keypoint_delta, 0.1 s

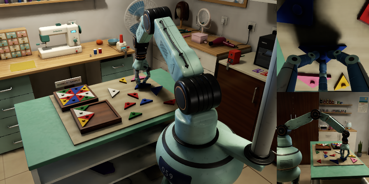R 6 634 1301, 0 100 1, -100 0 2, 21, tips 0 -17 147, 17 10 147, -16 10 146. Base. Camera 672, -1 48 88, 100 1 0

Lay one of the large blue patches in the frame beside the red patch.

R500503500490500500509500500t500506500i496497500m504497500 B500500500
